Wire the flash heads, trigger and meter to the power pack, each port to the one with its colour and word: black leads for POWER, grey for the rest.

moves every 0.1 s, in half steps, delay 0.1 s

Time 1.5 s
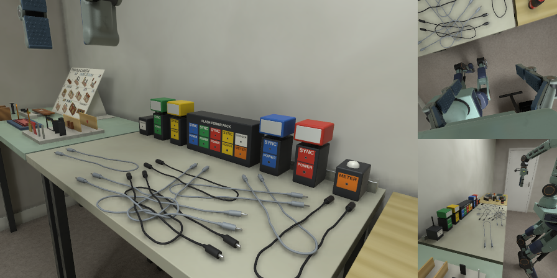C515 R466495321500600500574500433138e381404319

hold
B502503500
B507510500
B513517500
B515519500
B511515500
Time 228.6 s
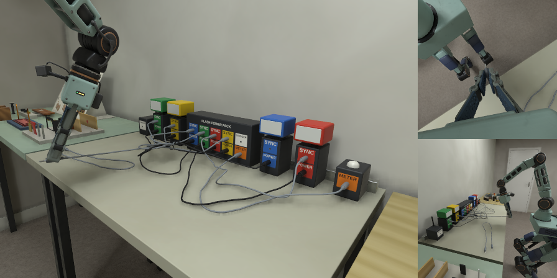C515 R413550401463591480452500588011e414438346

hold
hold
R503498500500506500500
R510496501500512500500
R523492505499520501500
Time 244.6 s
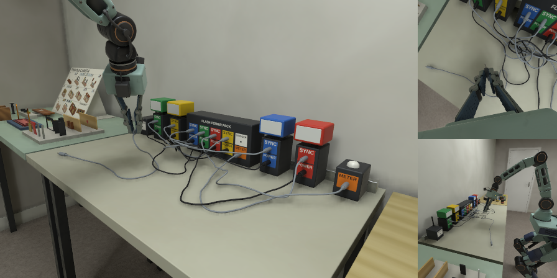C515 R450543443500591542600500502011e409437349

R594486461499536499500
R595488467499536499500
R595490473500536500500
R600496482501536499500
R600502494500536497500
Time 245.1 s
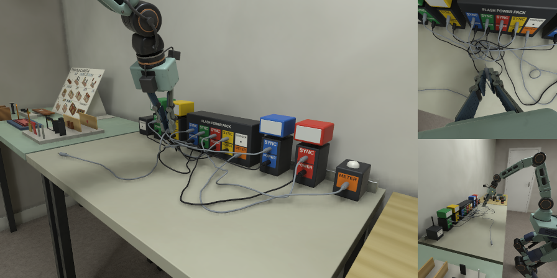C515 R476539433513591539595500468011e412438348

R602506506499534499500
R601510513500532500500
R593518519501528499500
R585524523500524497500
R569532528500516497500
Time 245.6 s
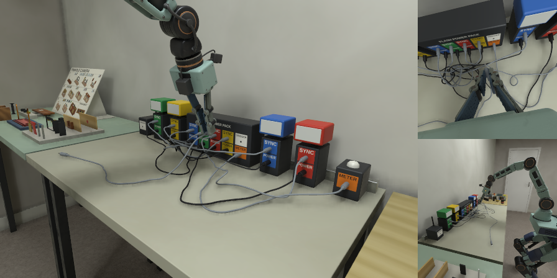C515 R503541434524591533581500441011e424445357

R555536528501510499500
R541534529501506499500
R530528527
R518520519
R512512511
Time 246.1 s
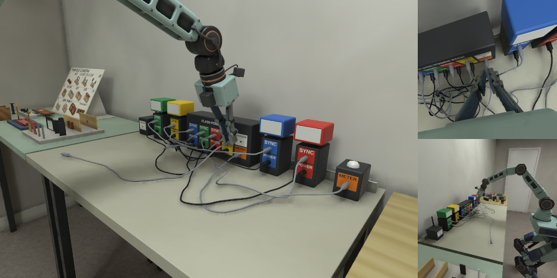C515 R518550441528591530575500434011e435457367

hold
hold
hold
R503500506503500497500
R508500510504500496500
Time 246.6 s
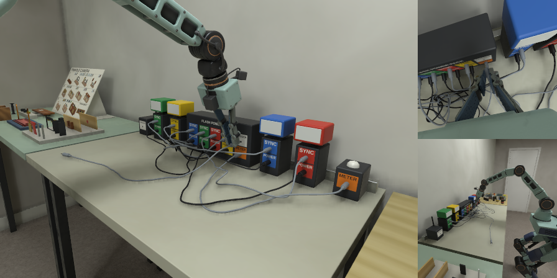C515 R519552443528591531575499434011e436458368

R511500512
R511500512
R511500512
R509500511
R512498514
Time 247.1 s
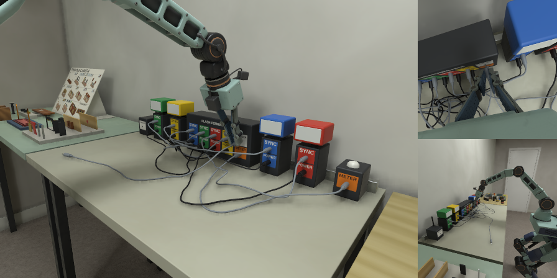C515 R521552445529590532575499434011e437460370

R514498518
R514498518
R517498520
R517498520
hold
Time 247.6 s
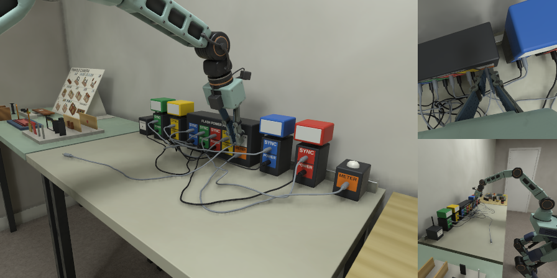C515 R523552447528591530575499434011e439463372

R508498510
R504498504
R501500501
R499500499
hold
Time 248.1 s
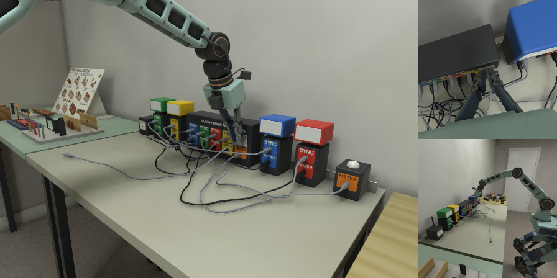C515 R523552447529590532575499434011e438462371

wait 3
R499500499
hold
hold
R498500496500500500511
hold
hold
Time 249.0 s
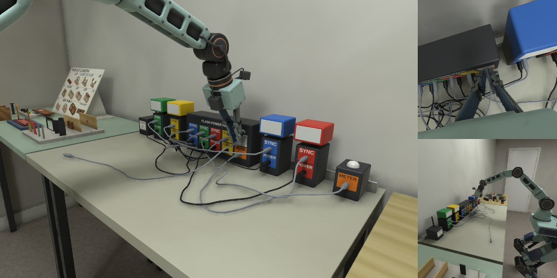C515 R523552447530590533575499434011e438462371

hold
R499496499
R496492496
R487484491
R476474481500498500500
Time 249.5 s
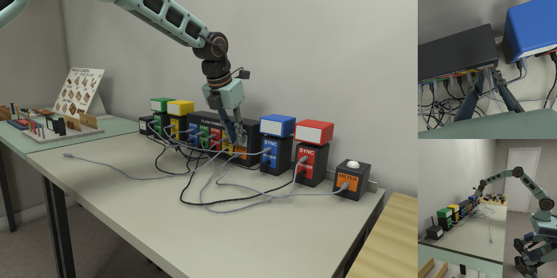C515 R522551446530590533575499434022e437461370

R459466474500492500500
R443464467500488500500
R426470468499482501500
R412476472499476501500
R404486481499468501500
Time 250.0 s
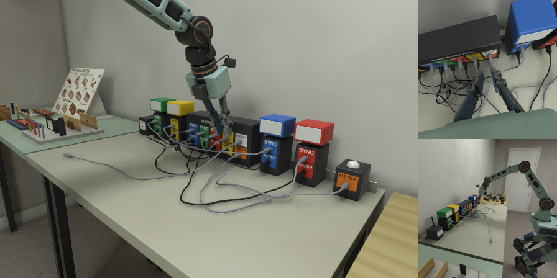C515 R510543439527590535580499440022e428449361

R402494489499464501500
R404500496499464501500
R404502499499464501500
R402502501499462501500
R402502501499462501500
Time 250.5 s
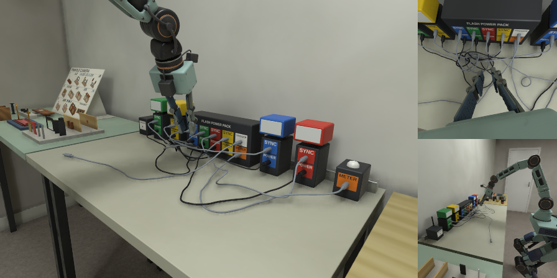C515 R484541437516590541595498468022e418440350

R404504505499462501500
R409508512500462503500
R414510517500462503500
R416512521499462501500
R421514525499462501500
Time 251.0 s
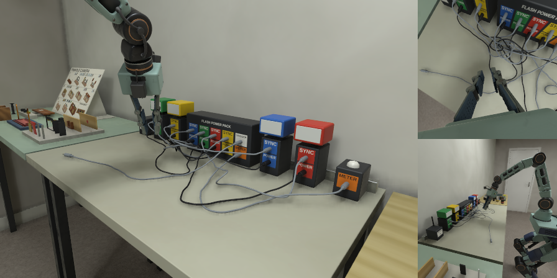C515 R458543439500590544600499503022e413437346

R419516527499462501500
R419514527499462501500
R419512527500464500500
R419514527500464500500
R421514525500462500500
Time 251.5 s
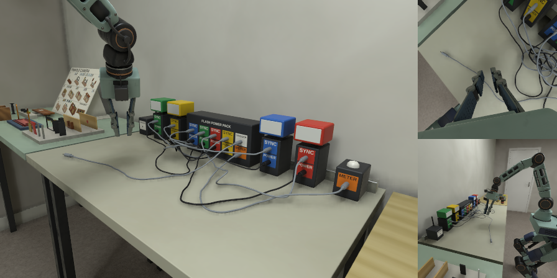C515 R437546446485590540593499537022e414439350

R421514528500462500500
R419516527499462501500
R418516528499464501500
R421518528500464500500
R418520528500464500500
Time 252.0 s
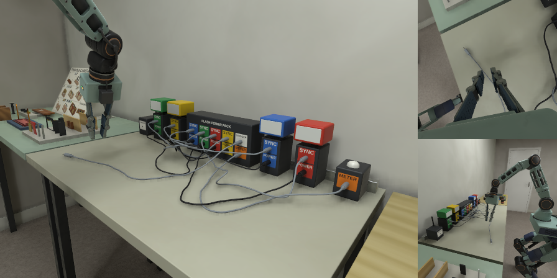C515 R415550454472591531574500567022e418442358

R414524530500464500500
R418524528501466501500
R426522525501470501500
R444516520500476500500
R461512513500484500500
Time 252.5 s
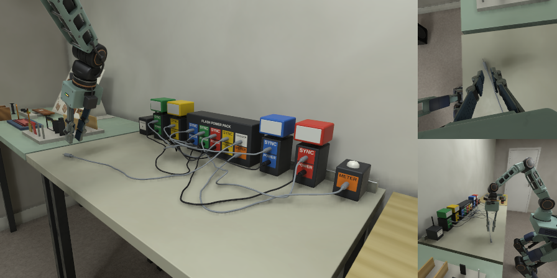C515 R393556461464591521549500587022e420449371

R479508508500490500500
R492502503
hold
hold
hold
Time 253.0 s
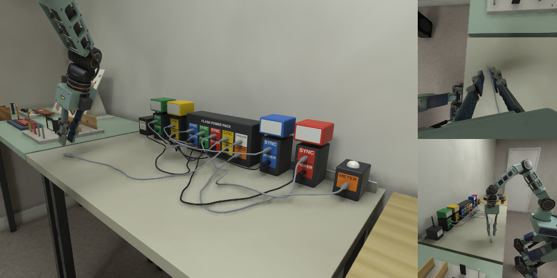C515 R387558463462591517541500591022e420452375

hold
R501500501
hold
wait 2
R500508500
R500518500
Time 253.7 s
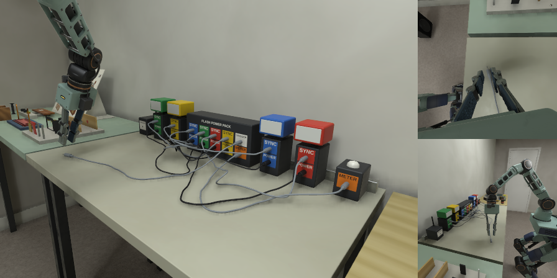C515 R388558464462591517542500591022e420452375

R501530499
R500538500
R500540500
R500534500
R501522499
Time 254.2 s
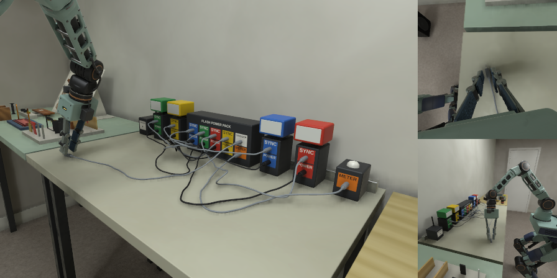C515 R388567463462591517541500591022e422455378

R500512500
R500506500
hold
R500500500
hold
R500500500500500500478
hold
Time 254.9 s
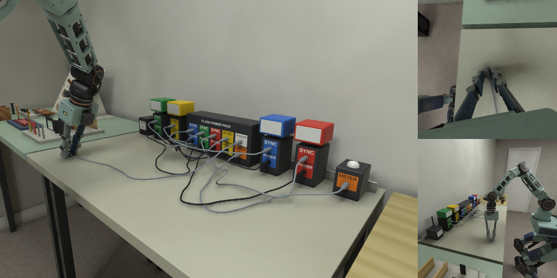C515 R388570463462591517541500591022e423456379

hold
hold
hold
hold
hold
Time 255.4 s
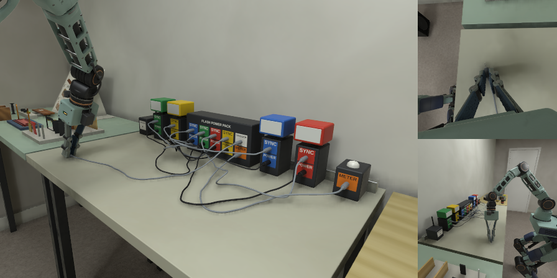C515 R388570463462591517541500591011e423456379

hold
R500498500
R500492500
R500484500500502500500
R502468504499510501500
R505454513496518502500
R513446525493530505500
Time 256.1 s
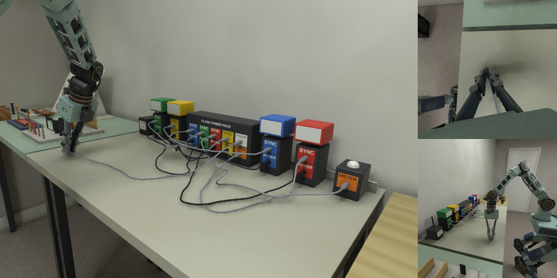C515 R388566464462591518544500590011e422454378

R519448539490540508500
R527460554489546509500
R533472565489550509500
R538482572491552510500
R539486576492552512500
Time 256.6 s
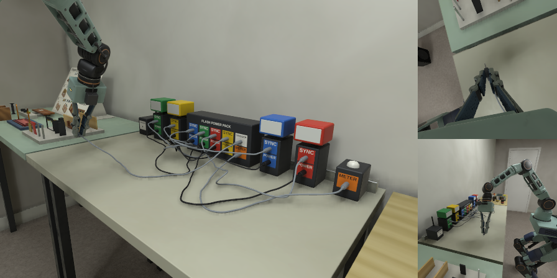C515 R394554475464590524574511567011e417453379

R542488579494554513500
R542490576496552513500
R540488574499552513500
R540488574499552513500
R539490573499552513500
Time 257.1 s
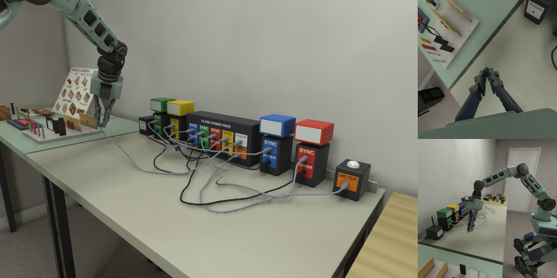C515 R405551496468588535594525524011e417461389

R542490573501552514500
R540490572504552514500
R539492570504554514500
R533506562505554513500
R530520554506552511500
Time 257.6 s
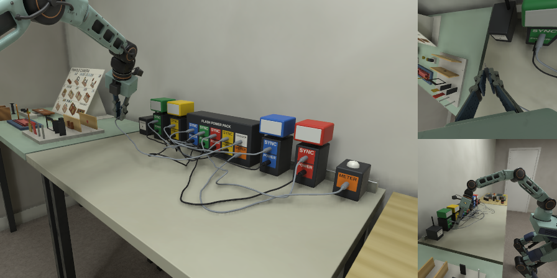C515 R416548515477584549590538478011e414469398

R525540541508548512500
R520552532506544511500
R517556523506536508500
R512544519504526504500
R511528512503514503500
